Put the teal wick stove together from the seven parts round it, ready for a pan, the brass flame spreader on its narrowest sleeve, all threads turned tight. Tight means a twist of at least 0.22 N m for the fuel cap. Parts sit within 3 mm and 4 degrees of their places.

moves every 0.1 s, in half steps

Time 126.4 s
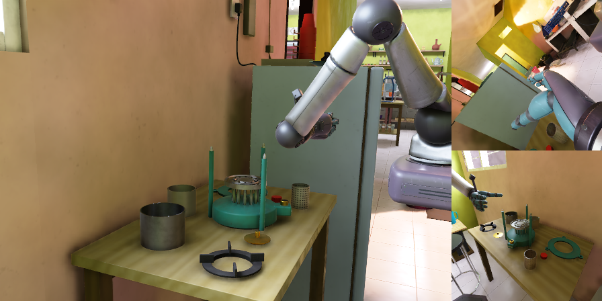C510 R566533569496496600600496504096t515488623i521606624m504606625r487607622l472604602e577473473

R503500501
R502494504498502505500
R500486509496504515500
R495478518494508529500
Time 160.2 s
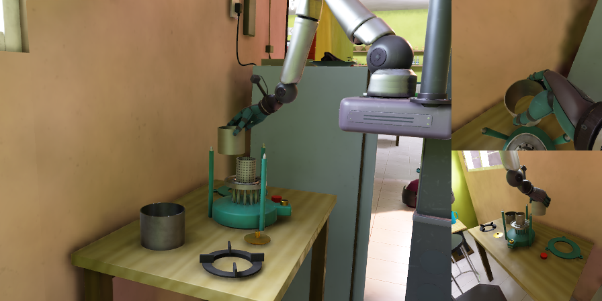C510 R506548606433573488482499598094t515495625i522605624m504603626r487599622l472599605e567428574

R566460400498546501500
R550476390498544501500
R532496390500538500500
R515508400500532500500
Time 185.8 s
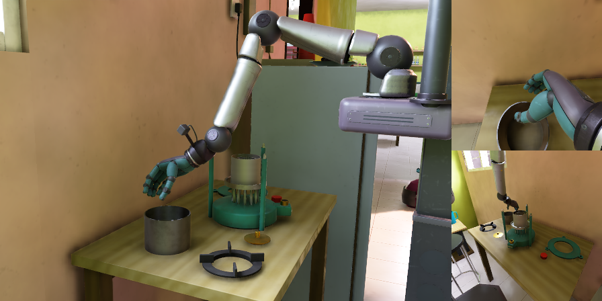C510 R447585528456578456429500570054t515506625i521575626m504574625r488577622l473578609e526468553

R489512519487486510500t500510500i500494500m500495500r500495500l500496500
R495512513491490509500t500510500i500496500m500497500r500495500l500496500
R499508507494494505500t500510500r500497500
R502506504497496504500t500511500
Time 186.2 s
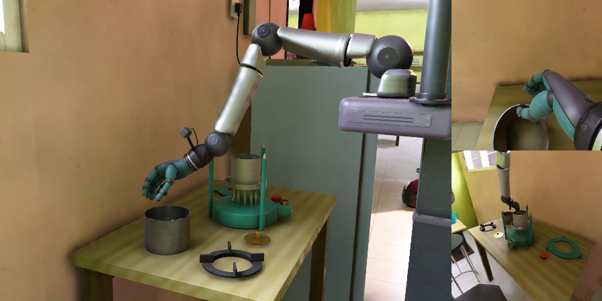C510 R446587530455574449425500566038t515517625i521570626m504570625r488571622l473573609e528475563

Rt501511498i500494498m500496499l500499500
Rt500505500i500499500m500499500
Rt500502500
hold
Rm500501500
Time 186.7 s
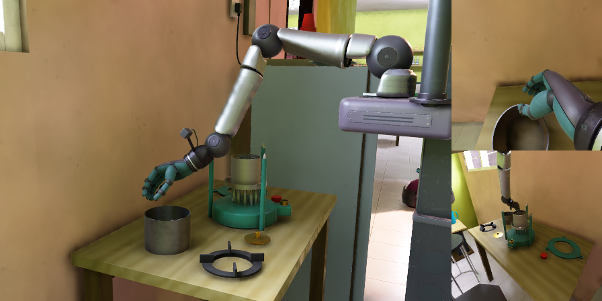C510 R445587530455573449424499565030t515524625i521569626m504569625r488570622l473572609e529476564

hold
R503508501
R503526501
R503542501
R502546499
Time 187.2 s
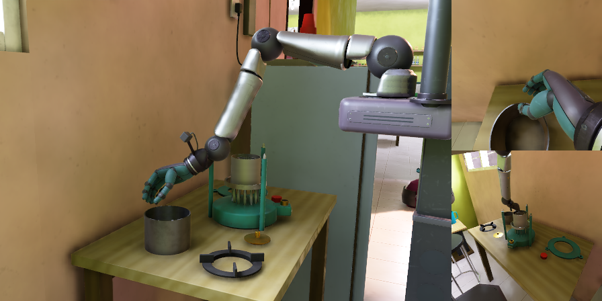C510 R445591530455573449424500565030t515524625i521569626m504569625r488570622l473572609e528480564

R502540499
R504532500
R503522501
R503512501
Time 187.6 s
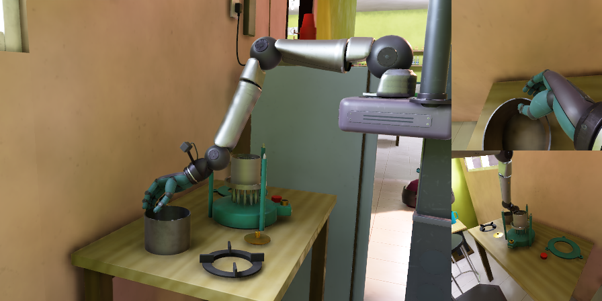C510 R445597530455573449424500565030t515524625i521569626m504569625r488570622l473572609e528486564

R503504501
R503500501
hold
hold
Rt500505500i500494500m500495500r500495500l500495500
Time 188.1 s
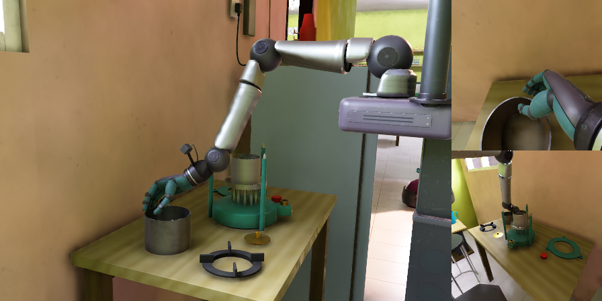C510 R445598530455573449424499565030t515524625i521568626m504569625r488570622l473572609e528486564

hold
Rt500505500i500493500m500495500r500495500l500495500
Rt500505500i500493500m500495500r500495500l500495500
Rt499504500i500493500m500495500r500495500l500495500
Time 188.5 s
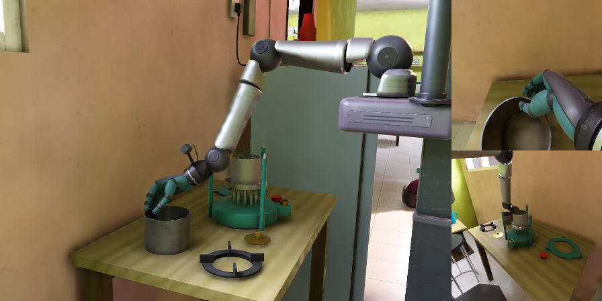C510 R445598530455573449424499565015t516531625i521560626m504562625r488563622l473565609e528486564

Rt499505500i500493500m500495500r500495500l500495500
Rt500505500i500493499m500495500r500495500l500494500
Rt500505500i500494499m500495500r500495500l500494500
Rt500505500m500495500r500495500l500494500
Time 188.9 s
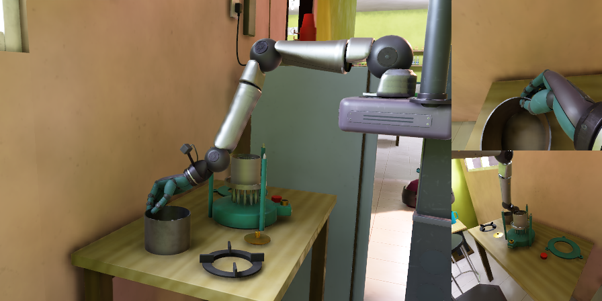C510 R445598530455573449424499565003t515536625i521552625m504556625r488557622l472558609e528486564

Rt500505500m500495500r500494500l500494500
Rt500502499m500499500r500492500l500493500
Rt502518493i499490496m500497498
R503496501t504533483i499481491m501493495
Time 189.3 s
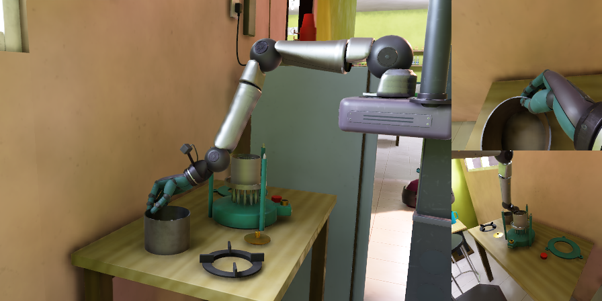C510 R445598530455573449424499565000t515540624i520551625m504553625r487550622l472551610e528486564

R503492501t507542473i498475486m501489493r501493496
R502488499t507540474m501490494r501492496
R502484499t507540475i499473486l500499500
R502480499i498473485
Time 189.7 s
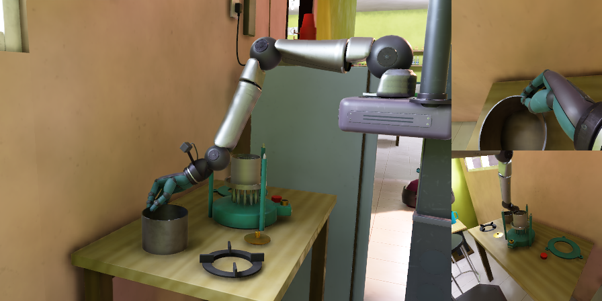C510 R445597530455573449424499565000t516541623i521551626m505552624r487548621l472550610e528485564

R503478501m500490495
R503480501
R503482501
R503486501
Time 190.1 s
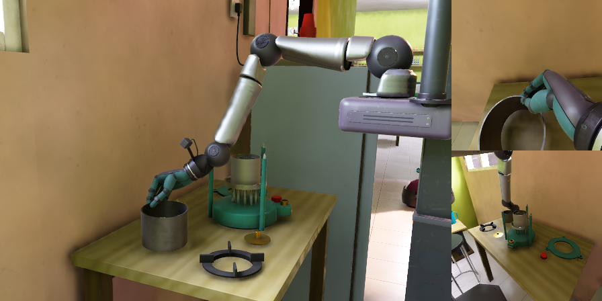C510 R445594530455573449424499565000t515541624i521551625m503551624r487547621l472549610e528483564

Rm501492496
hold
hold
R506480504
R511462508
